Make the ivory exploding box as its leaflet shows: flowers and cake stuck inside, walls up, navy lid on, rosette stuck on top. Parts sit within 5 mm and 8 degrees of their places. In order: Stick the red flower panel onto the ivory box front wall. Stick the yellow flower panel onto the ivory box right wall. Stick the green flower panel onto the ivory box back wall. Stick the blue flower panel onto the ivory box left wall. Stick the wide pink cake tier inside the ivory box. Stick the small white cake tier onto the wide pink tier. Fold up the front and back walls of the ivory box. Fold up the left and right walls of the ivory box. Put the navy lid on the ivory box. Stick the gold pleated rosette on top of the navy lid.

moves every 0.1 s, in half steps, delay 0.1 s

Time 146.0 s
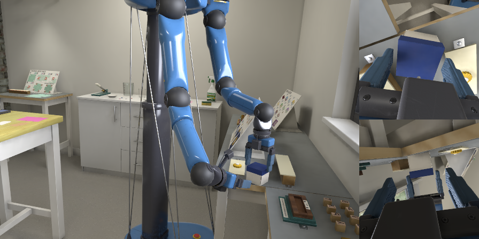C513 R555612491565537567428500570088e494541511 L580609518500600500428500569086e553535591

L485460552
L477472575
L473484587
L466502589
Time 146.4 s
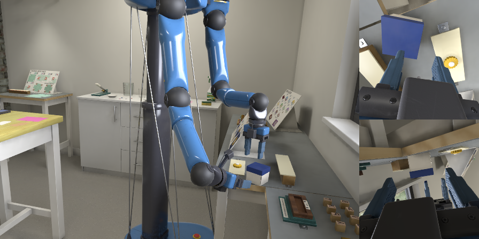C513 R555612491565537567428500570088e494541511 L577601530500600499428501569050e549540603

L463516585
L467534571
L476552559
L482550544
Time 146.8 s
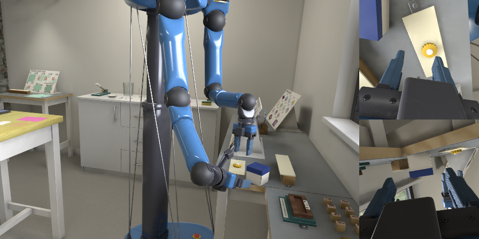C513 R554612491565537567428500570088e494541511 L569606547500600499428501569050e542545621

L489536530
L493520515
hold
L500500500
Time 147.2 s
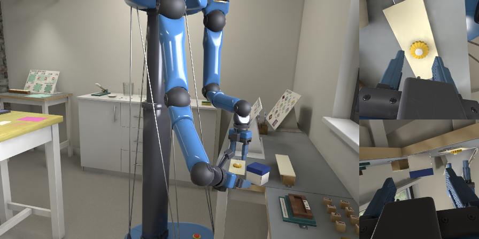C513 R555612491565537567428500570088e494541511 L567613553500600500428500569050e539545627

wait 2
L500512500
L498528498
L498536498
L500534500
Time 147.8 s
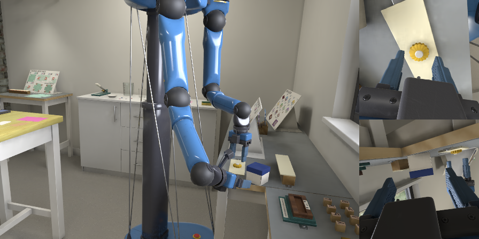C513 R555612491565537567428500570088e494541511 L567616552500600500428500569050e540545627

L500528500
L500520500
L500510500
hold
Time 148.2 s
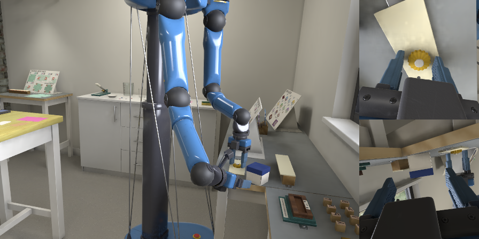C513 R555612491565537567428500570088e494541511 L567623552500600500428500569050e540545625

hold
L498498500500500500485
hold
L500500502
hold
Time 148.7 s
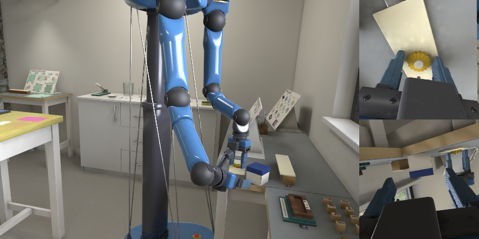C513 R555612491565537567428500570088e494541511 L567623552500600500428500569046e540545625

L502500500500500500497
hold
hold
hold
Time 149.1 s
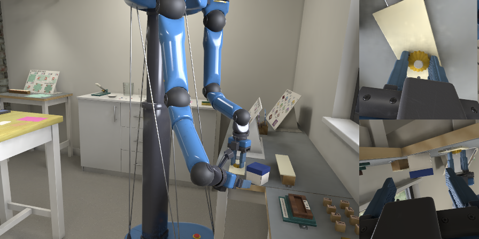C513 R555612491565537567428500570088e494541511 L567623552500600500428500569037e540545625

L500476500
L500452498
L504434490
L510428477
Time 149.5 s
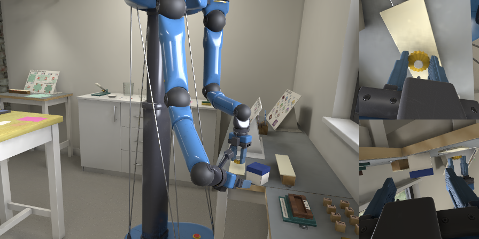C513 R555612491565537567428500570088e494541511 L567616552500600500428500569037e540545626

L520434453
L528444432
L533456418
L532470412
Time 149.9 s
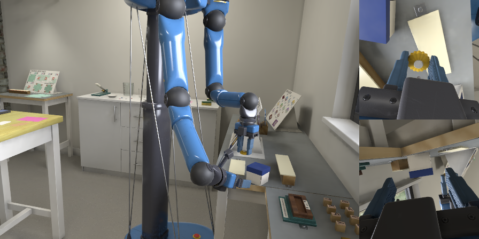C513 R554612491565537567428500570088e494541511 L572602540500600500428500569037e543544617

L532486412
L530498420
L523502437
L516502456
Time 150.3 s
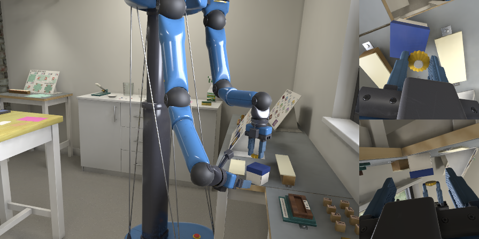C513 R555612491565537567428500570088e494541511 L579600522500600500428500569037e550539598

L508500479
hold
L500500500
hold
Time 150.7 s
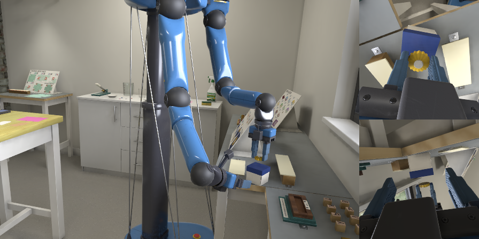C513 R555612491565537567428500570088e494541511 L581600518500600500428500569037e553536592

hold
L500516500
L500530500
L500530500
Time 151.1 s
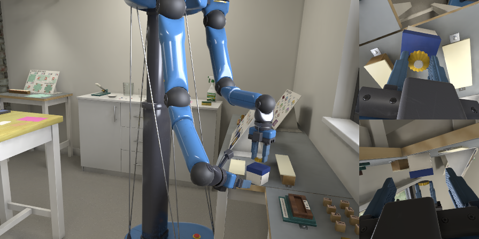C513 R555612491565537567428500570088e494541511 L581603518500600500428500569037e553536592

L500524500
L500516500
L500510500
hold
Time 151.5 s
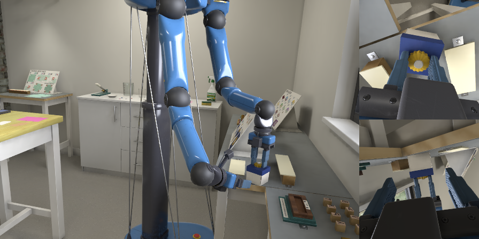C513 R555612491565537567428500570088e494541511 L581607517500600500428500569037e553535591

L500502500
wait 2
L500496500
L500490500
hold
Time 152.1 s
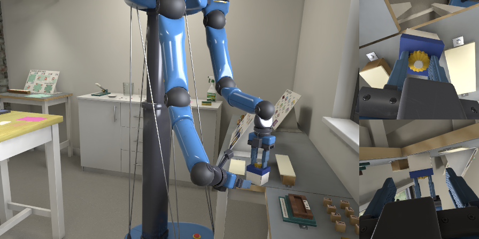C513 R555612491565537567428500570088e494541511 L581607517500600500428500569037e553535591

hold
hold
L500504502
L500508500500500500514
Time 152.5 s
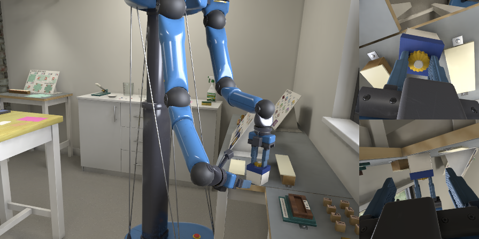C513 R555612491565537567428500570088e494541511 L581607517500600500428500569037e553535591

L500506500
hold
hold
L500496500
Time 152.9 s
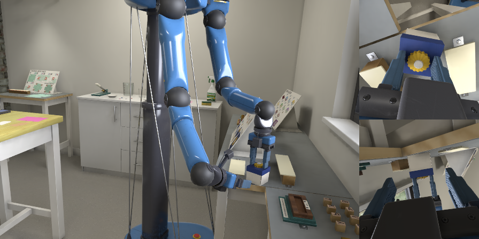C513 R555612491565537567428500570088e494541511 L581608517500600500428500569051e553535591

L500474500
L495454503
L478446519
L457450537
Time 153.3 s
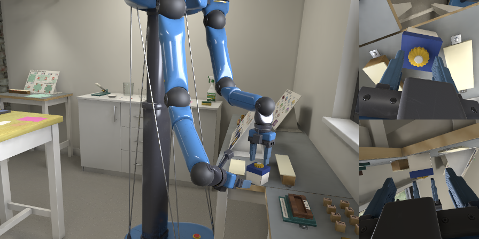C513 R555612491565537567428500570088e494541511 L580602518500600500428500569051e552536592

L442466553
L435484558
L445494549
L461496536
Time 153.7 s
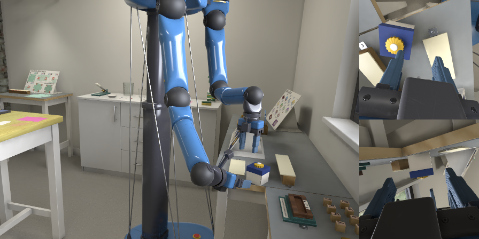C513 R555612491565537567428500570088e494541511 L569594528500600499428501569051e546541604

L481498517
hold
hold
hold
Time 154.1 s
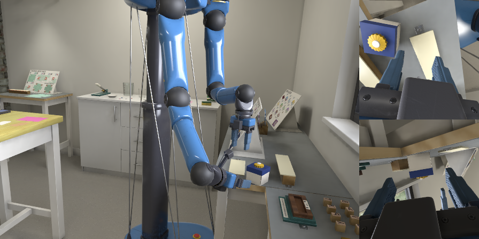C513 R555612491565537567428500570088e494541511 L564594532500600500428500569051e544543609

hold
hold
hold
hold
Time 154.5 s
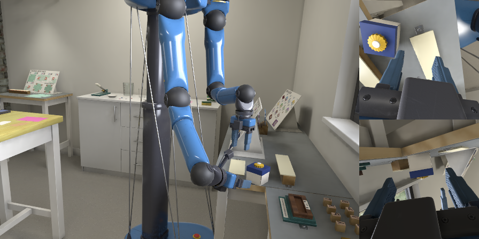C513 R555612491565537567428500570088e494541511 L564594532500600500428500569051e544543609

hold
hold
hold
hold
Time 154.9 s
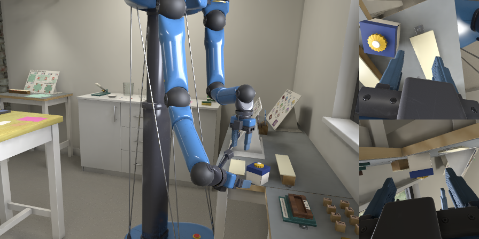C513 R555612491565537567428500570088e494541511 L564594532500600500428500569051e544543609

hold
hold
hold
hold
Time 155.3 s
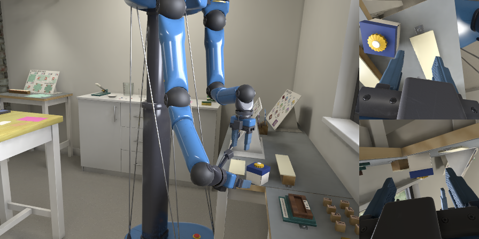C513 R555612491565537567428500570088e494541511 L564594532500600500428500569051e544543609

done
